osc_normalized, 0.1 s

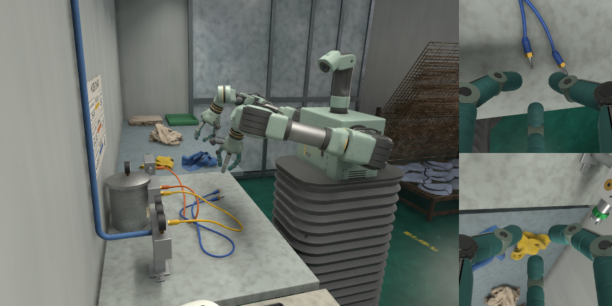R 438 -476 239, 41 -27 -87, 84 -26 48, 31, tips 0 -24 147, 20 12 147, -21 12 147. L 382 -234 164, 20 -27 -94, 54 -77 34, 32, tips 0 24 146, 21 -12 147, -21 -12 147. Base. Camera 728 982 608, -28 -92 -29, -96 28 3

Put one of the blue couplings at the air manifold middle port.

[0.000, 0.009, 0.004, 0.000, 0.000, 0.000, 0.55, 0.000, 0.000, 0.000, 0.000, 0.000, 0.000, 0.000, 0.000, 0.000, 0.000, 0.008, 0.002, 0.000, 0.000, 0.000, 0.56, 0.000, 0.000, 0.000, 0.000, 0.000, 0.000, 0.000, 0.000, 0.000, 0.000, -0.033, 0.000]
